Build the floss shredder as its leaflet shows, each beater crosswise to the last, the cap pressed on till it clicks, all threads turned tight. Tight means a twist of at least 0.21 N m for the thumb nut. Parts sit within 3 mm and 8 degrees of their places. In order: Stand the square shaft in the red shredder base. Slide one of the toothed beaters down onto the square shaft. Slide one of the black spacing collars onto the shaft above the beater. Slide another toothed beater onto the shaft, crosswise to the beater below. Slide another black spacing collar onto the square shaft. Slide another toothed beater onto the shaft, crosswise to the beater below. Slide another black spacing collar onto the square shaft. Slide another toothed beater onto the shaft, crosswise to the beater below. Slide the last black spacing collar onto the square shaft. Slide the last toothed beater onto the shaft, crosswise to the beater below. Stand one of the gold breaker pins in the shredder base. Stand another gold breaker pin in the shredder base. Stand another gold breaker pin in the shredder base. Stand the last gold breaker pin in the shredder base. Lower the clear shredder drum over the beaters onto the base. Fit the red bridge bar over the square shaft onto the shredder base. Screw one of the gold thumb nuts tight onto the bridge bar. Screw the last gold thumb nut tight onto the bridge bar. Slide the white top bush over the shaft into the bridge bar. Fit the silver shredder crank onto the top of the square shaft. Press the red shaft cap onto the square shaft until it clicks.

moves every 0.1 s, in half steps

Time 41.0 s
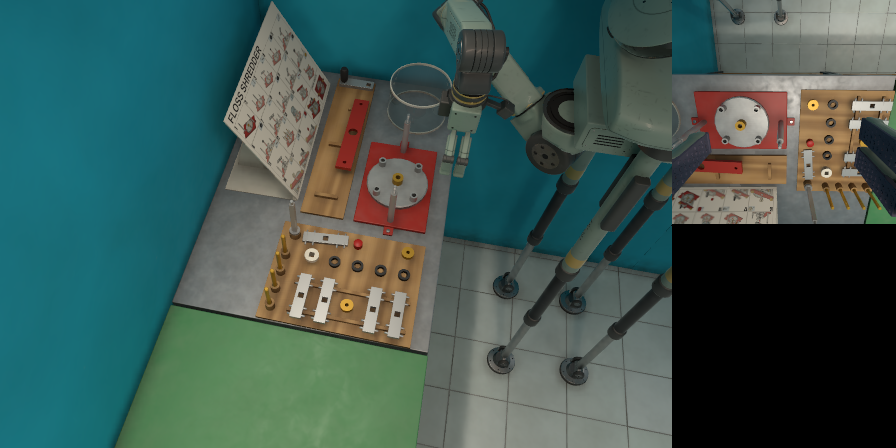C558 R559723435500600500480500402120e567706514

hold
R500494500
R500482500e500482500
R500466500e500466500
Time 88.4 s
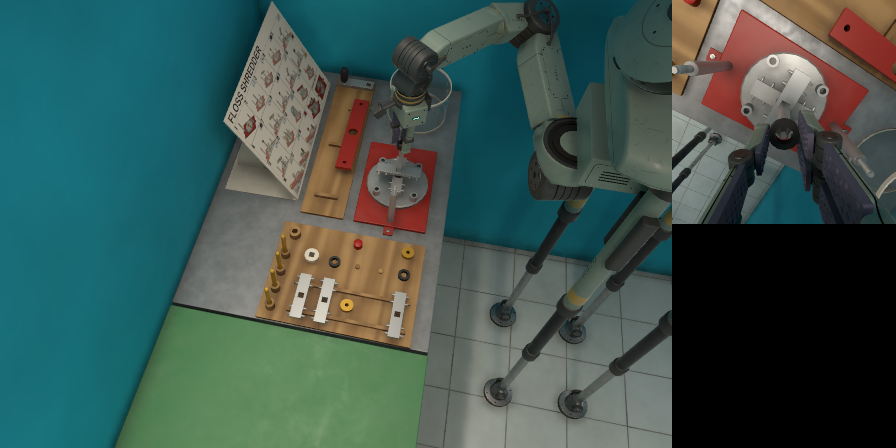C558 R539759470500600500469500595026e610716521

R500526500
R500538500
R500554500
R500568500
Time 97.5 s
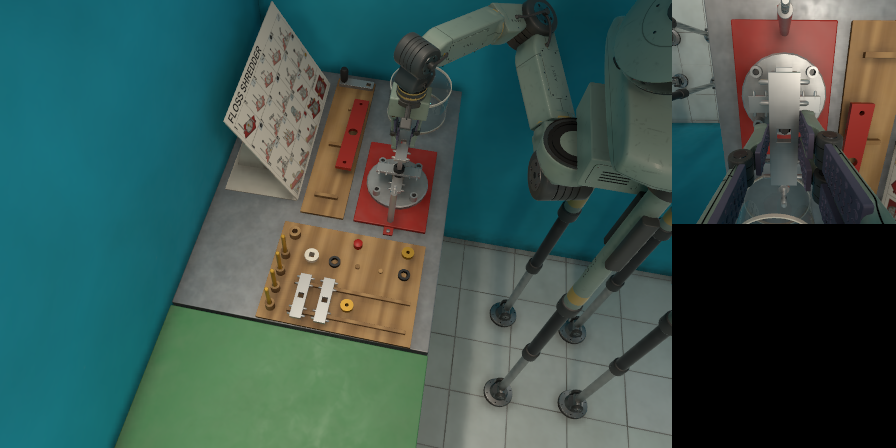C558 R539756470500600500402500520026e609718522

R500506500
R498514500
R498520500
R500520500
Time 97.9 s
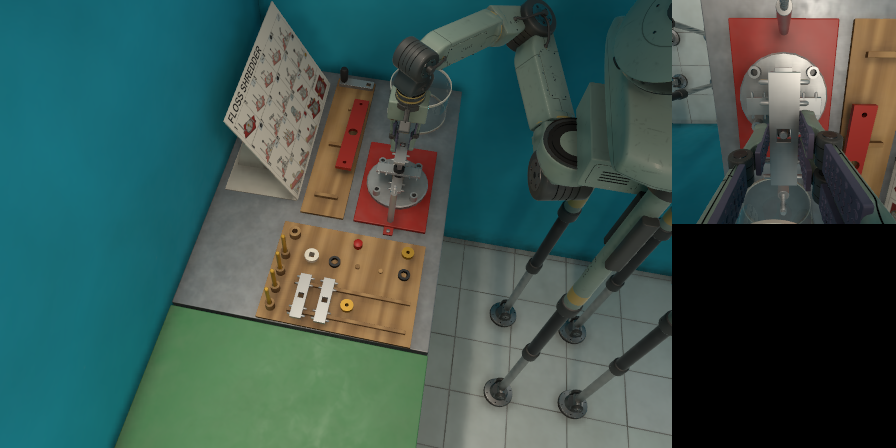C558 R539759470500600500402500520026e609719522

R500526500
R500536500
R500552500
R500564500
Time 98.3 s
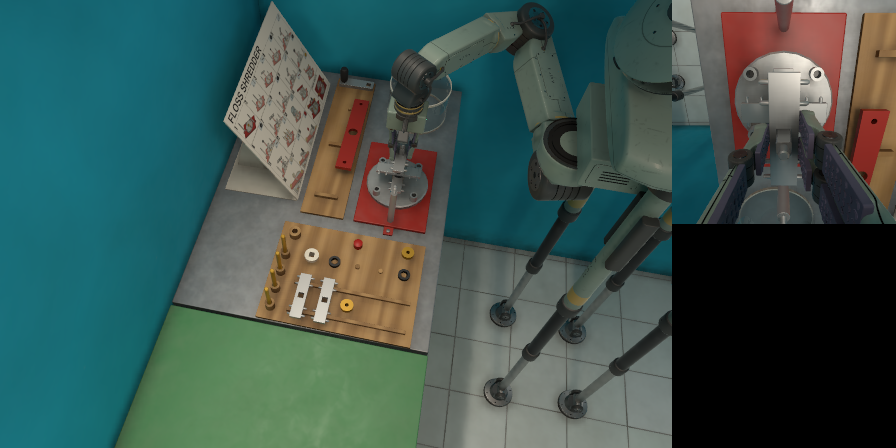C558 R539768470500600500402500520026e610723523

R500560500
R500550500
R500534500
R502522500
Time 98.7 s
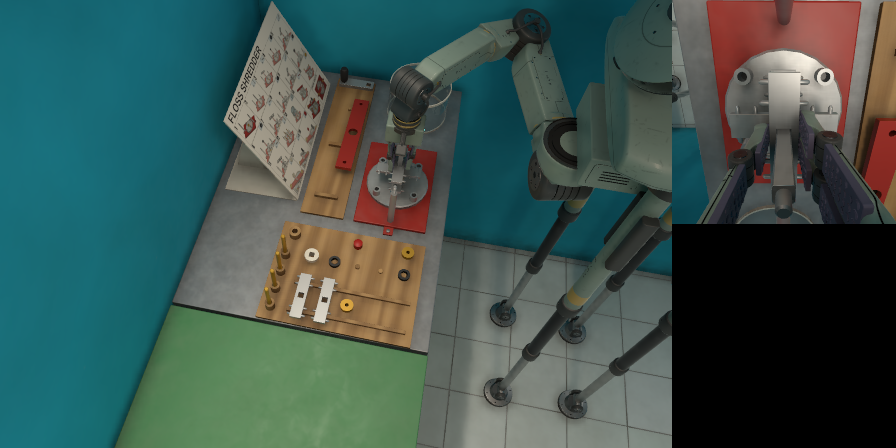C558 R539778470500600500402500520026e610728525

R500510500
hold
R500500500
hold
R500502500500500500510
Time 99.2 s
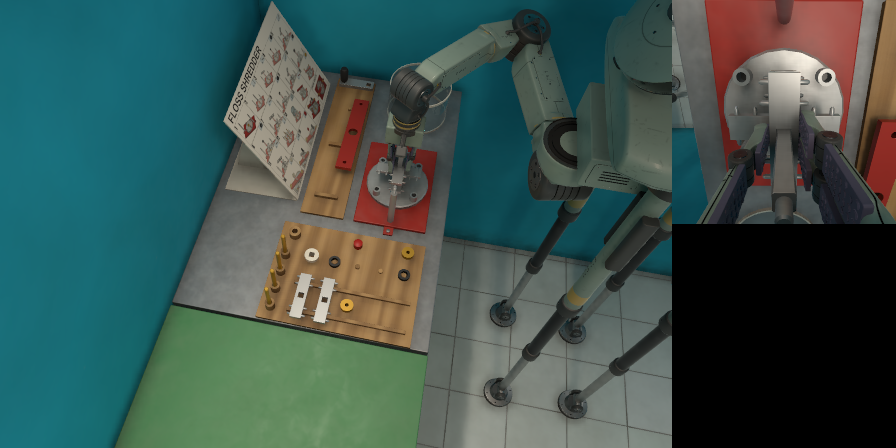C558 R539778470500600500402500520026e610729525

R500502500500500498508
hold
hold
R500492500
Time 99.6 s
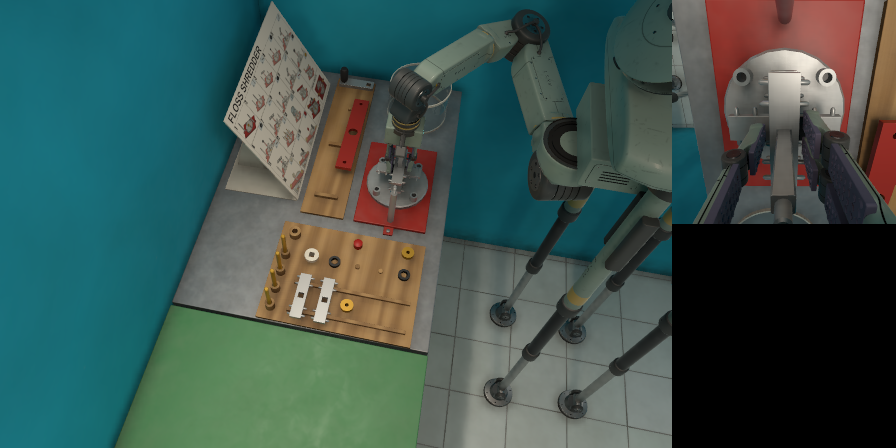C558 R539779470501600500402501520034e610729525

R500462500
R500428500
R500402500
R500394498
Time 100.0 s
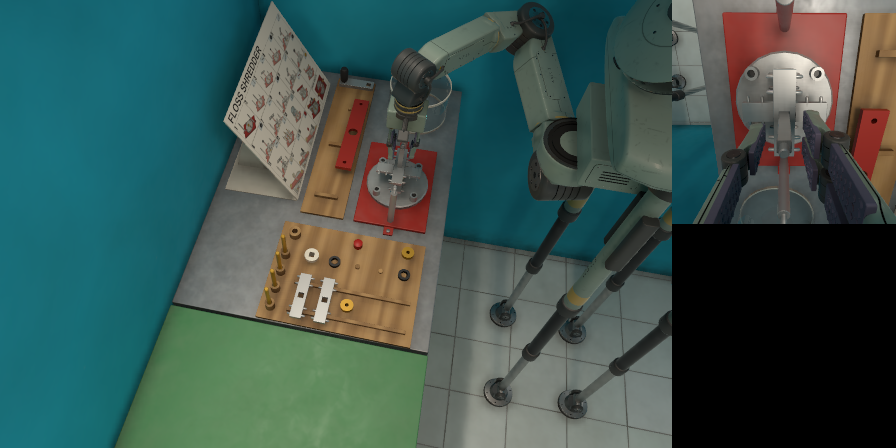C558 R539763470500600500402500520034e609722523

R500410488500502500500
R500434472500506500503
R502468443500512500500
R502498417500520500505
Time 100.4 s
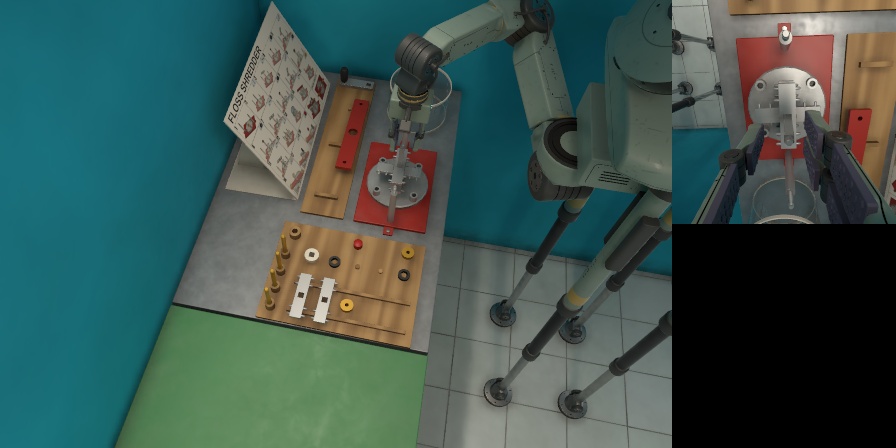C558 R539752462500600500403500526038e606713520

R501514397500524500500
R500518387500526500500e425476471
R502524387498526500500e405502469
R502532391498526500503e398514466
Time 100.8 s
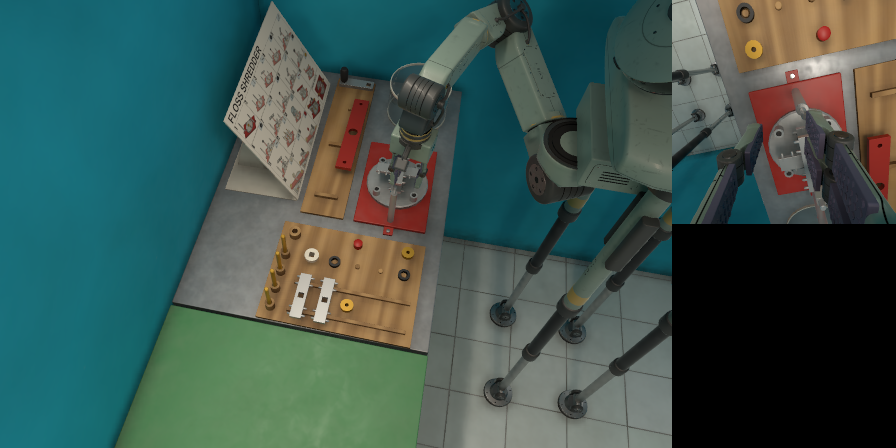C558 R539756439500600501410500543040e591708514

R501548399498524500500e398528466
R502564403498522500500e405524461
R502578415498520500500e414534462
R501584423498518500500e417540460
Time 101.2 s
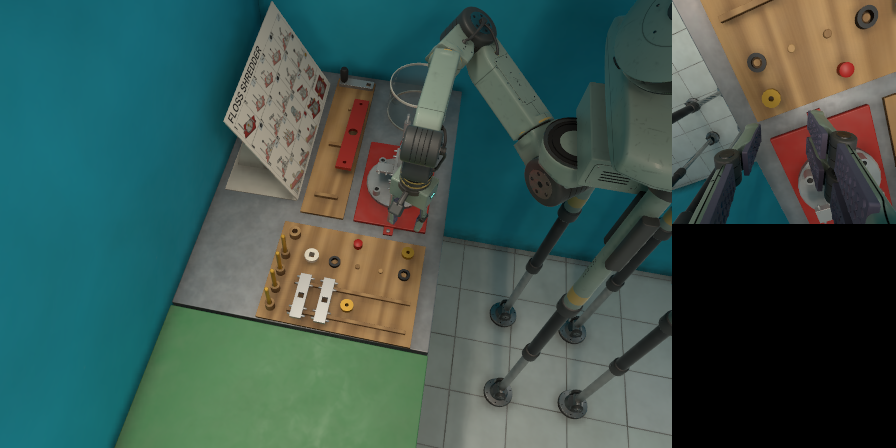C558 R540770420500600501417500556042e572713506

R501588423498518500500e420536453
R500584427498516500500
R501570437498514502500
R501554451498512502500
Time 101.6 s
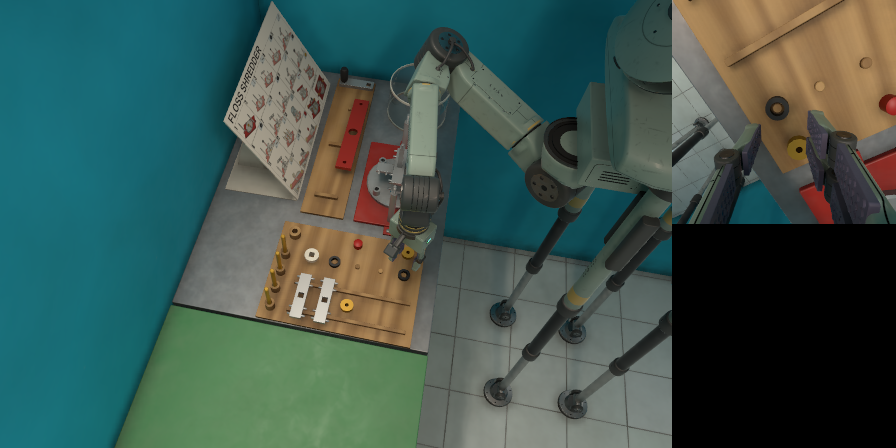C558 R540786406500600500424500565042e557718495

R500530474
hold
R498500500
hold
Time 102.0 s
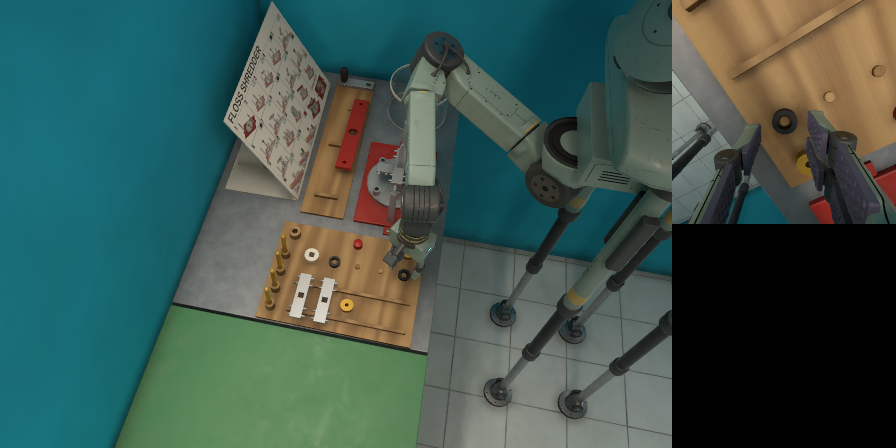C558 R540788404500600500425500566042e554718493

hold
hold
R500518500
R500534500
R502536502
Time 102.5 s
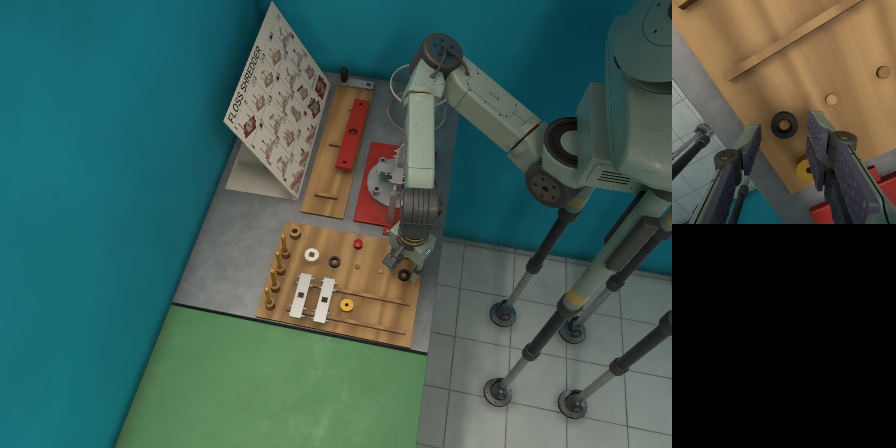C558 R539791404500600500425500566042e553720493

R502526502
R502518500
R500512500
R498506500
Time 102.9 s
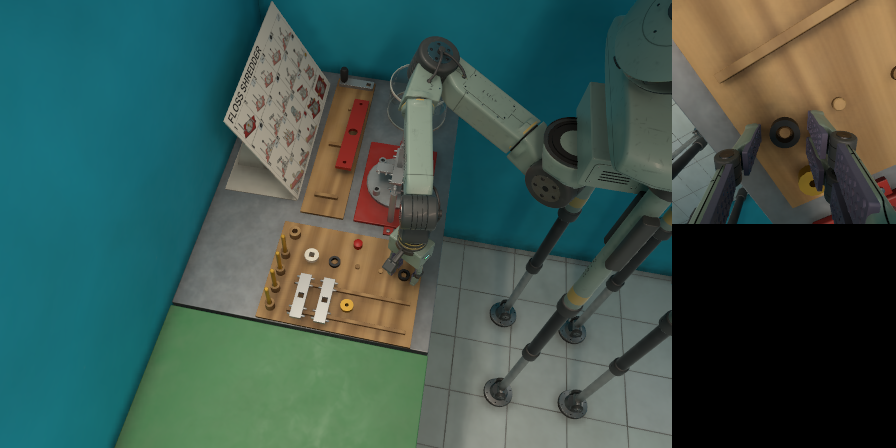C558 R540796404500600500425500566042e553722493

hold
R500500500
R500500500500500500477
hold
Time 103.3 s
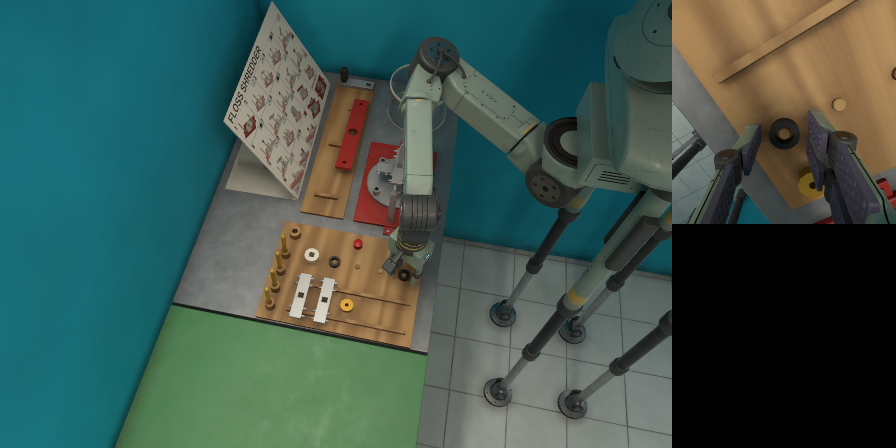C558 R540796404500600500425500566041e553722493

hold
hold
hold
hold
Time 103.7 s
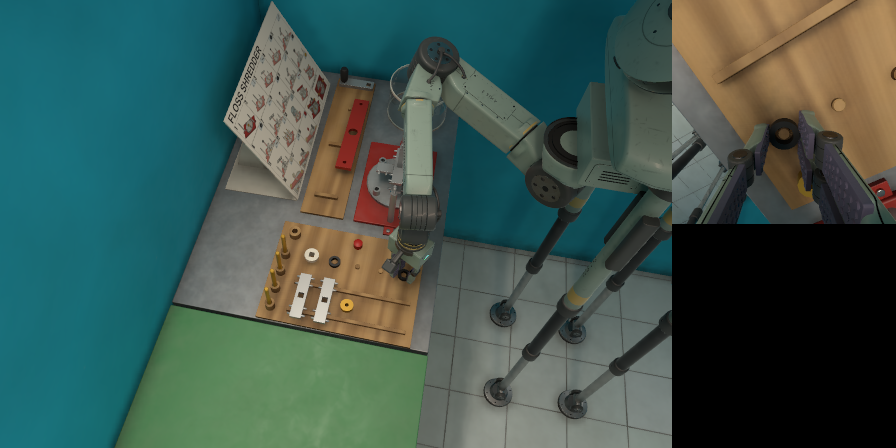C558 R540796404500600500425500566026e553722493

hold
hold
R500500500500500500490
hold
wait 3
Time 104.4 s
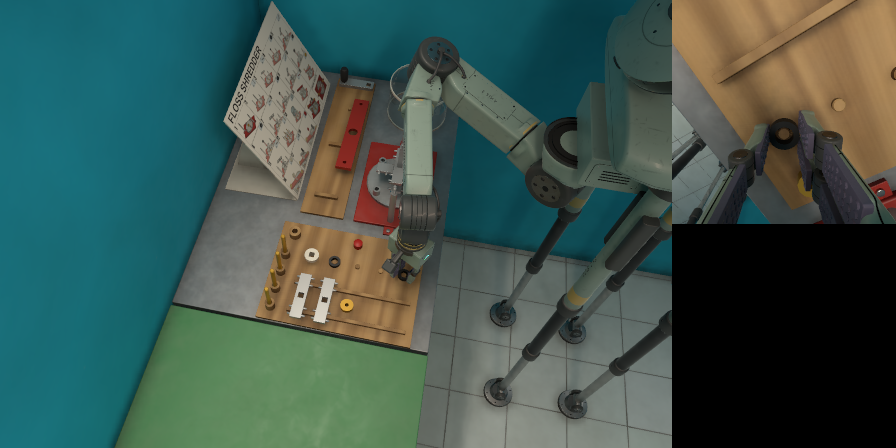C558 R540796404500600500425500566026e553722493

R500480500
R501458504
R501434522
R500426542
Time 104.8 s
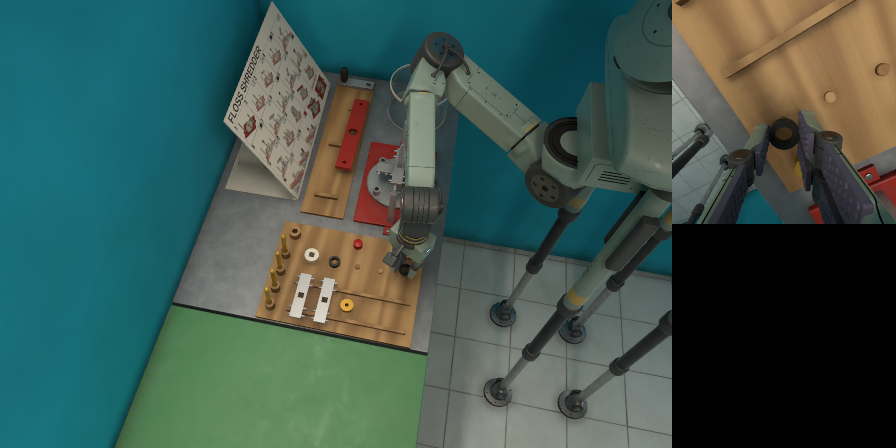C558 R540789405499600500425500566026e556719494

R499420563
R499422573
R499424579502500498500
R497426579
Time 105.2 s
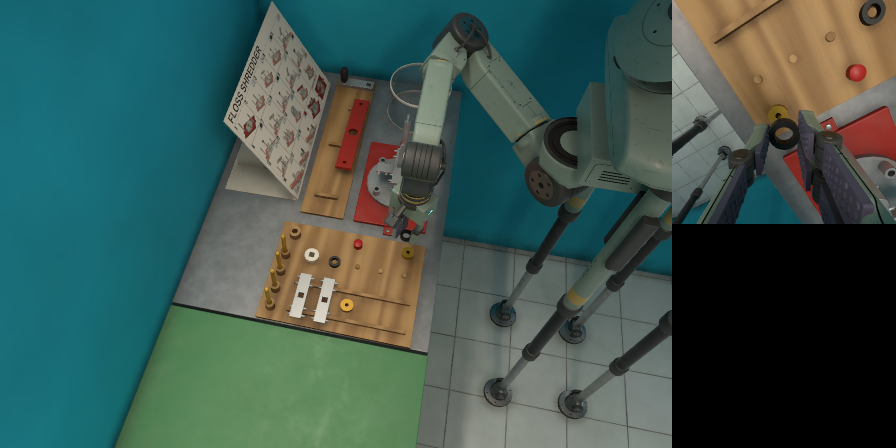C558 R540772420499600499425500566026e570715505

R499428575e560500540
R499432575
R499446579
R498460583
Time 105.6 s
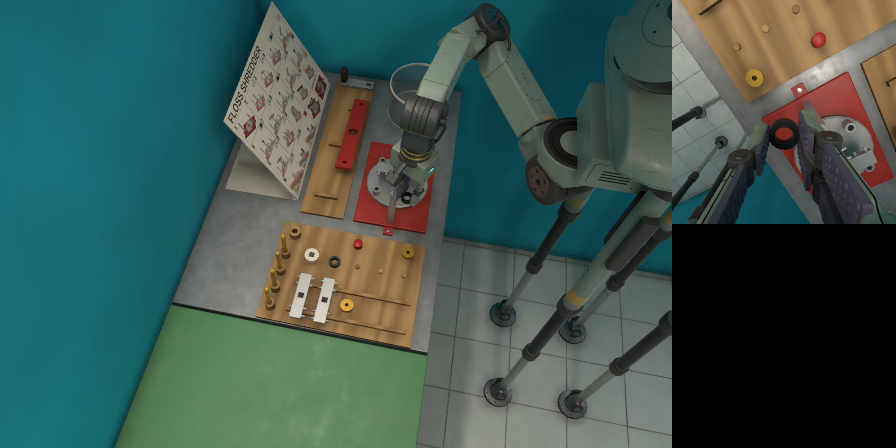C558 R539759435500600500425500566026e582715513

R497468591
R498468597e583490526
R499468601e584488522
R499470603e583484516
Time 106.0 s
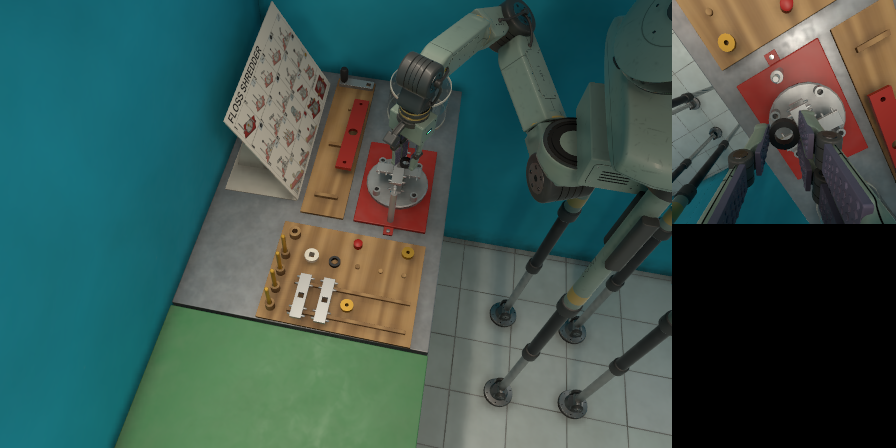C558 R539752455500600500425500566026e598716519

R498486585e568486508
R498504569e551494507
R500526538
R498540516
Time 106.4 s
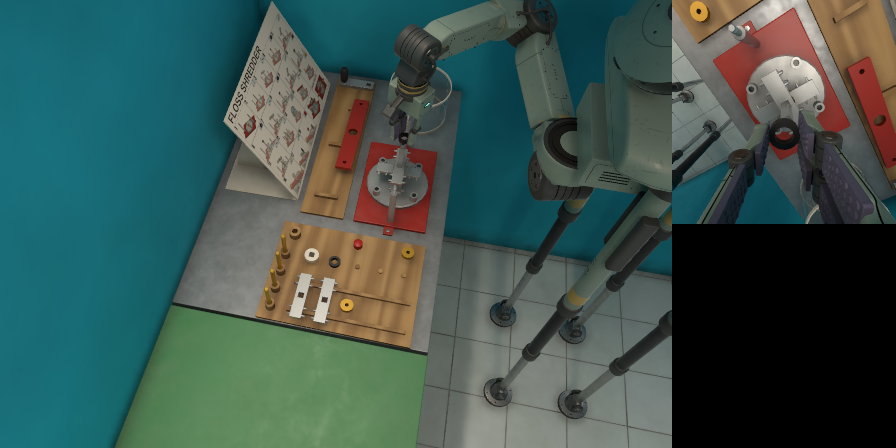C558 R539752469500600500425500566026e609716521

R499532504
hold
hold
hold
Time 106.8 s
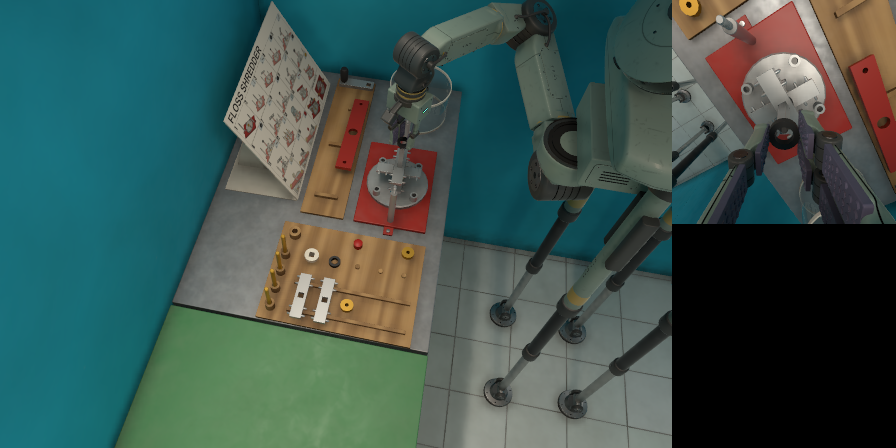C558 R539756470500600500425500566026e609718522

R500508500
R500516498
R500520500
R500520500
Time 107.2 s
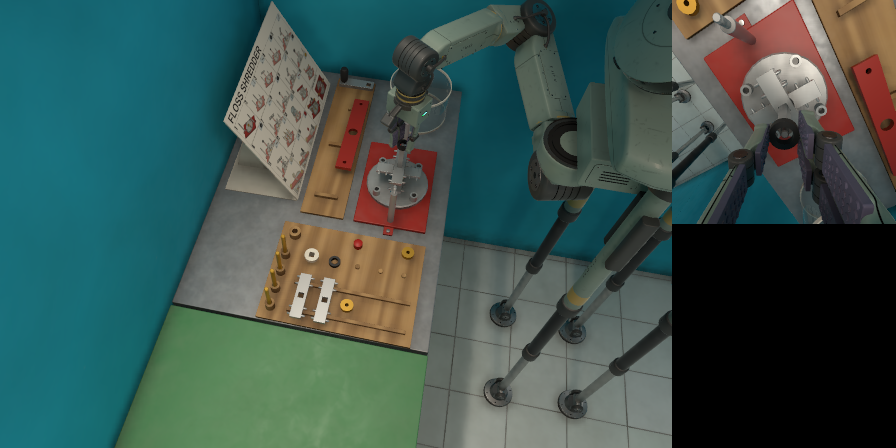C558 R539758470500600500425500566026e609719522

R500526500
R500536500
R500556500
R500564500
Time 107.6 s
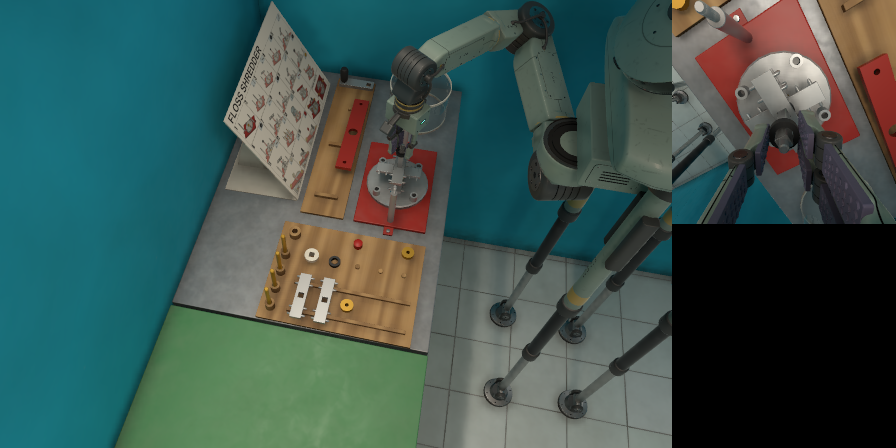C558 R539766470500600500425500566026e609723523

R500558500
R500542500
R500524500
R500512500
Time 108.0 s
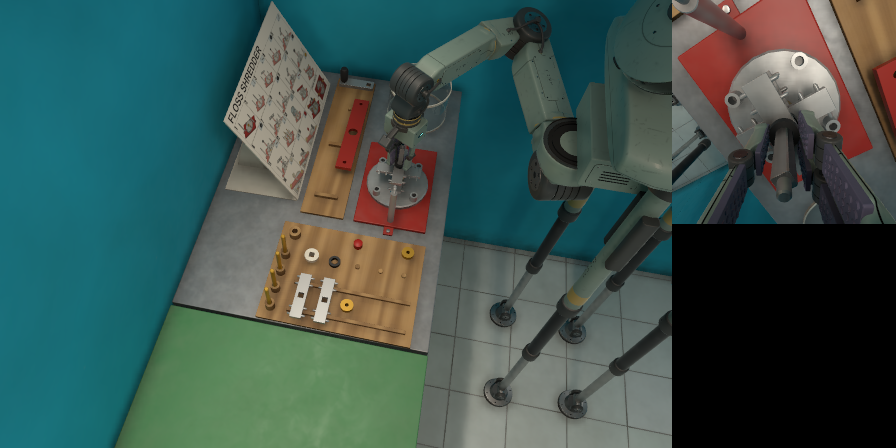C558 R539775470500600500425500566026e610727524

R500506500
hold
hold
R500502500500500500510
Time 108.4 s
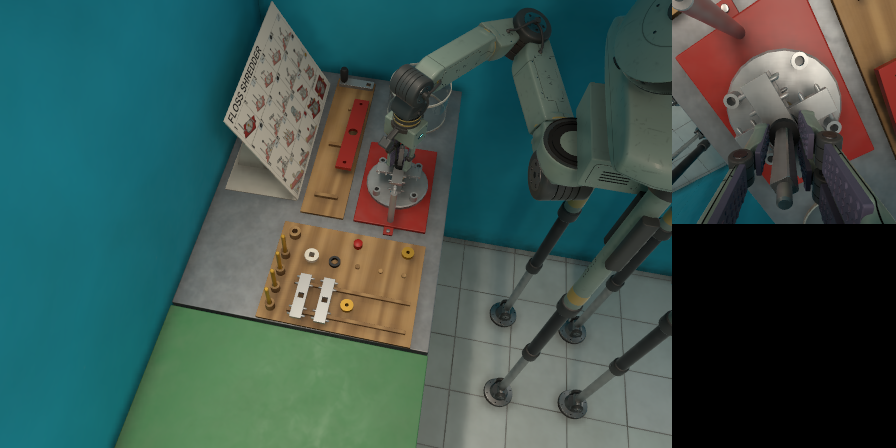C558 R539776470500600500425500566026e610727524

hold
hold
hold
R500480500
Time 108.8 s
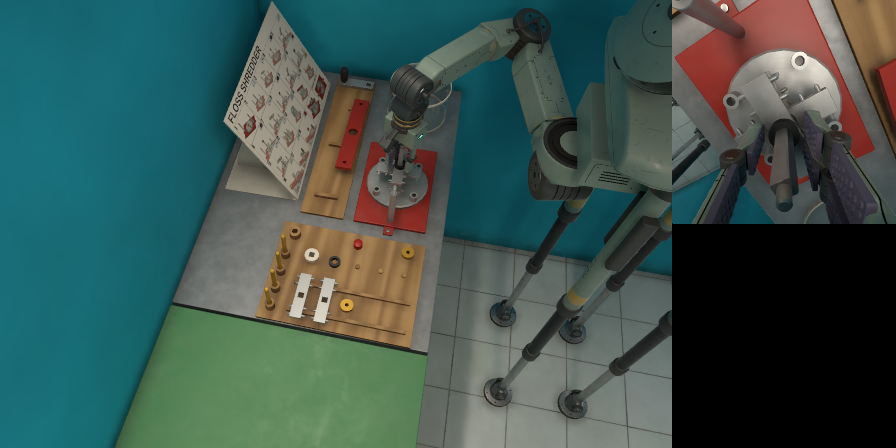C558 R539776470500600500425500566036e610727524

R500444500
R500412500
R500398500
R495410493
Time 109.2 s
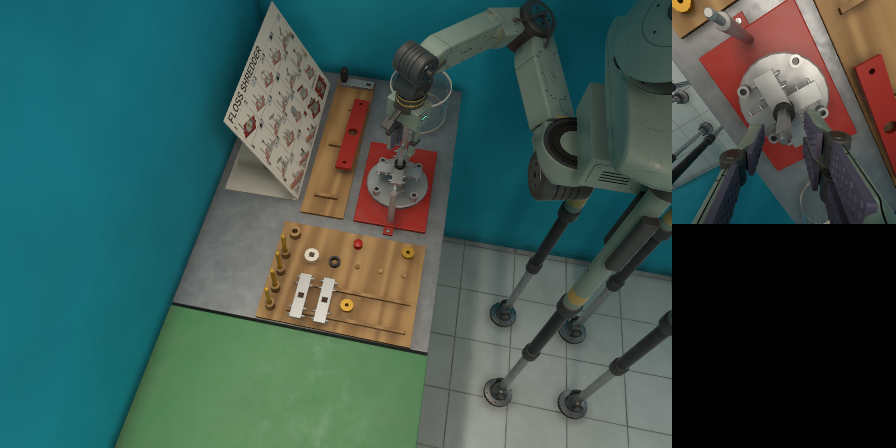C558 R539758470500600500425500566036e610720523

R485434480500496500500
R470470458500492500500
R454504436500488500500
R442526422500486500500
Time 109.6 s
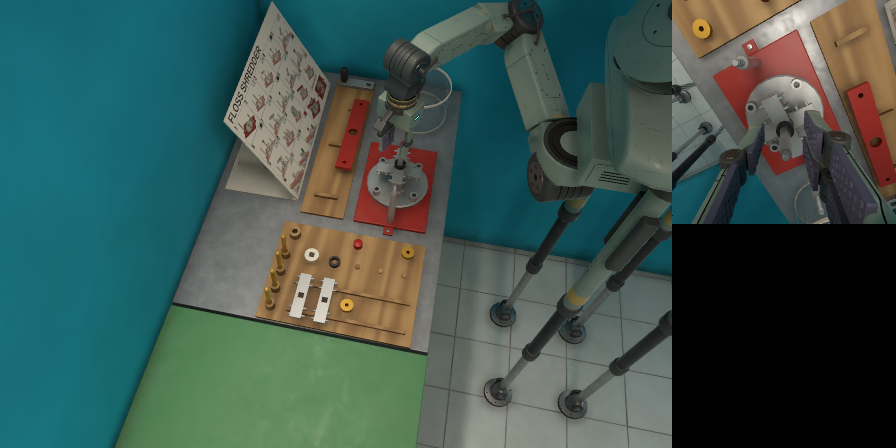C558 R532754460500600500421500562036e600714519

R435534413500484500500
R434536411500484500503
R436538410498484500500
R437540414498484502500
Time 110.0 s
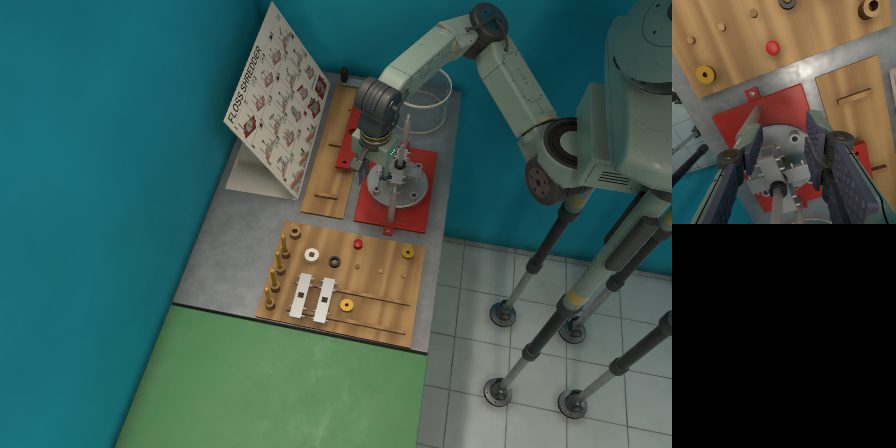C558 R519761442501600500415501552039e579713511

R435542413498484502500
R434542411500484502500
R436542410500484502500
R437542412498484502500
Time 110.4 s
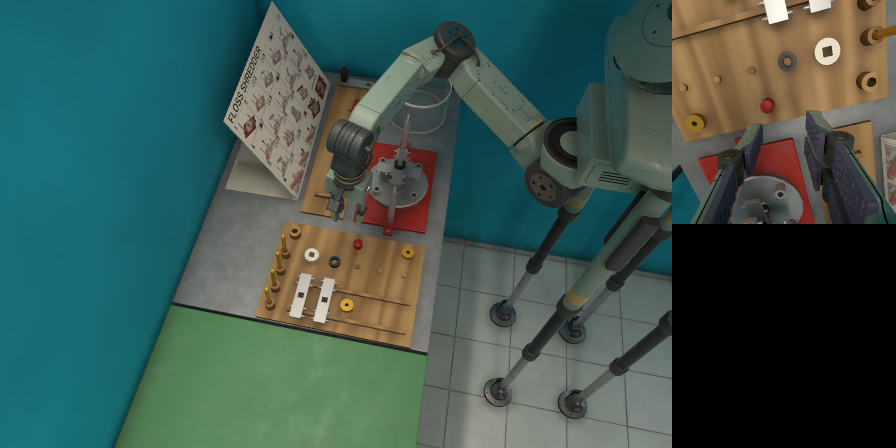C558 R505770424501600500409500542039e560716498

R435542413498484500500
R435542413500484502503
R435544413500484502500
R437542414498484502500
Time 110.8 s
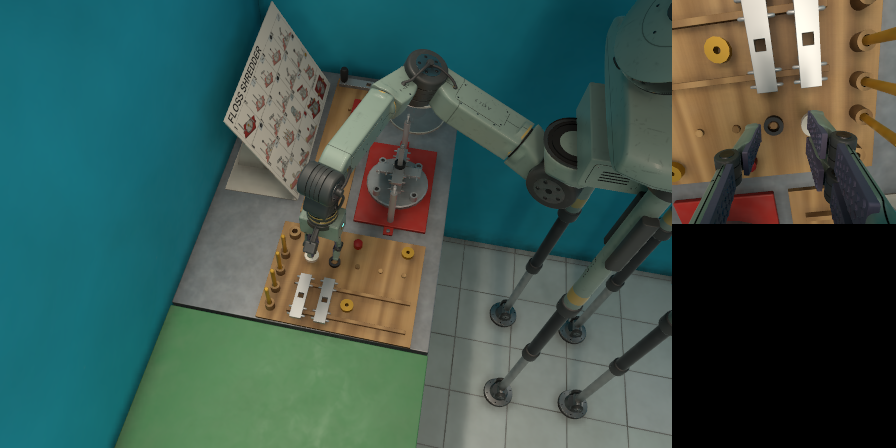C558 R492779406501600500405501531042e545721481

R437542414498484502500
R442538422498484502500
R452532434500488502500
R468522458500492502500
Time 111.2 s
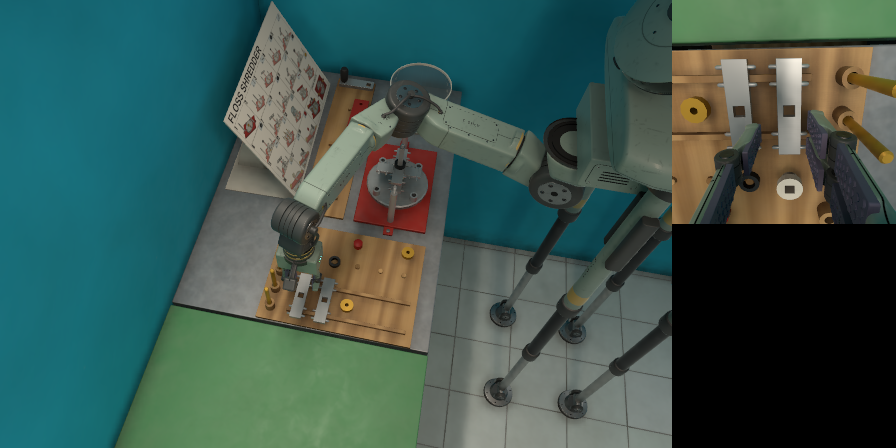C558 R481786391501600501403501522042e536726464

R483510480
hold
hold
hold
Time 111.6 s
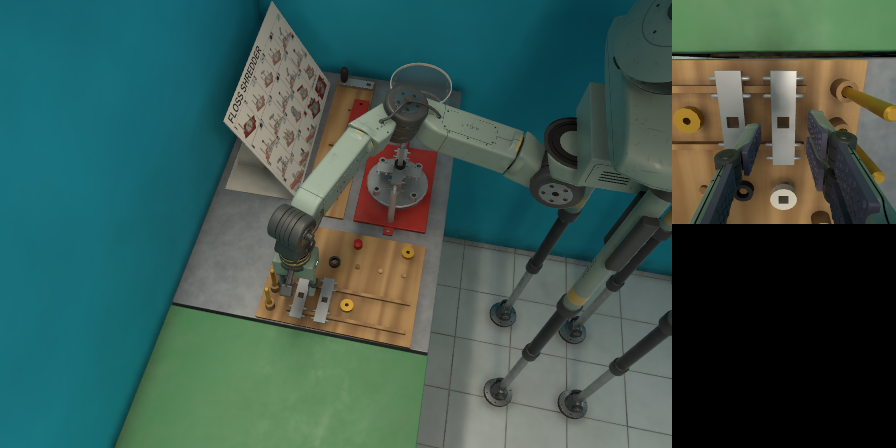C558 R480786390500600500402500521042e535727461

hold
R500518502
R502534502
R502538502
R500528500
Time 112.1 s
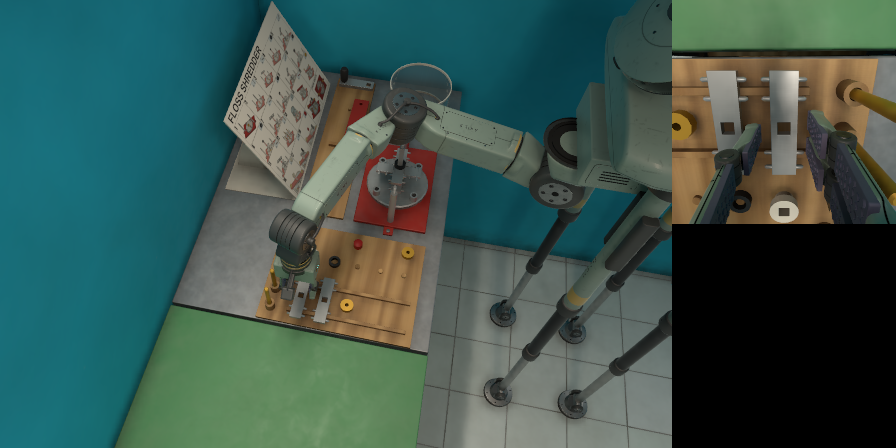C558 R480791390500600500402500521042e534730462

R500518500
R500512500
R500506500
R500502500
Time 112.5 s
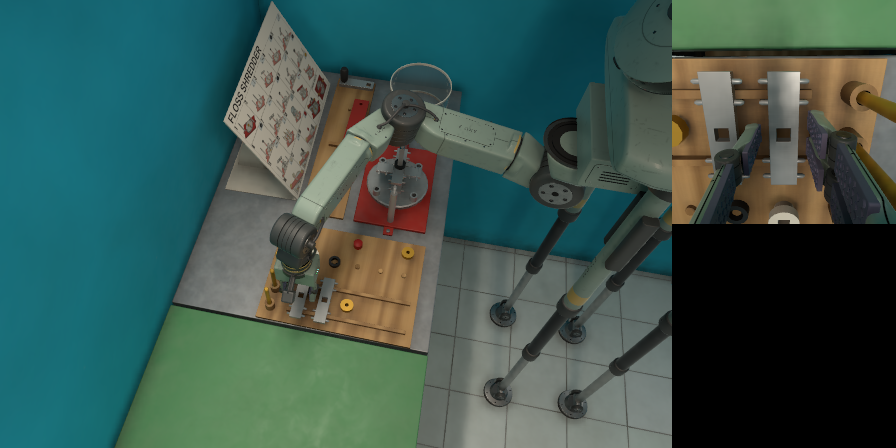C558 R480794390500600500402500521042e534731462

hold
R500500500500498500475
hold
hold
hold
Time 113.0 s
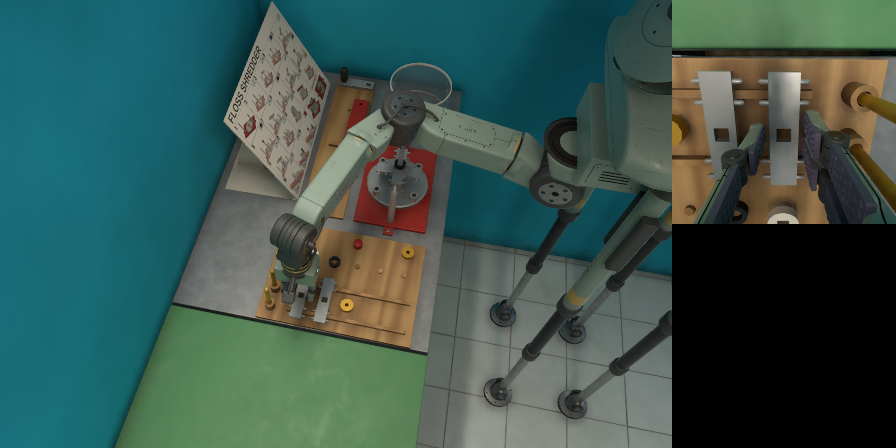C558 R480794390500600500402500520030e534731462

hold
hold
hold
hold
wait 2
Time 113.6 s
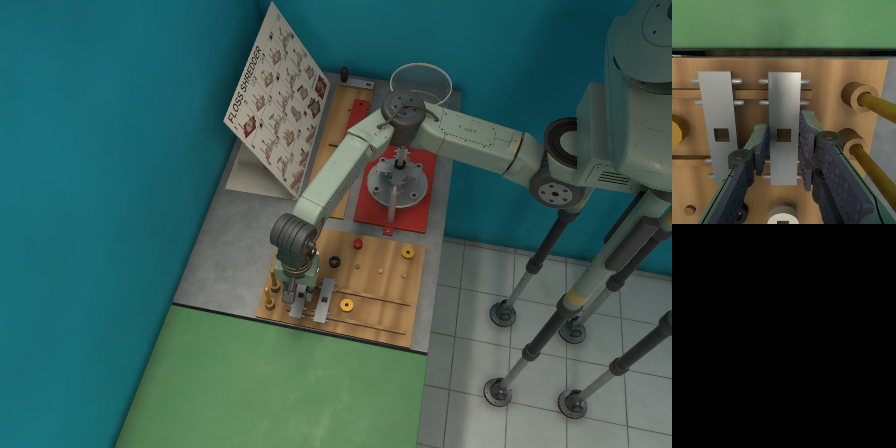C558 R480794390500600500402500520026e534731462

R500478502
R503458506500502500500
R510448513498506500500
R517452522500514500500
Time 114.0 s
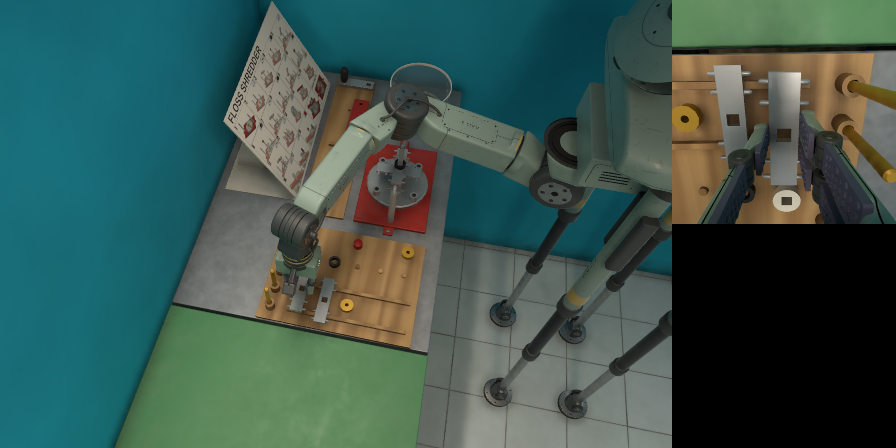C558 R482787391500600499403500523026e535728464

R530456542500524500500
R543458558500534498500
R551460571500540498500
R551462571500540498500
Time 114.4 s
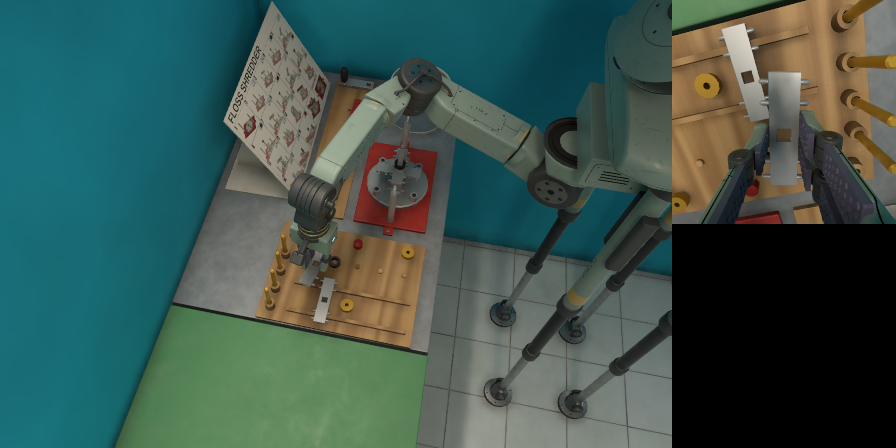C558 R490778404500600500411500546026e542722475

R551460571500540500500
R553460571500540498500
R553460573500540498500
R553462573500540498500
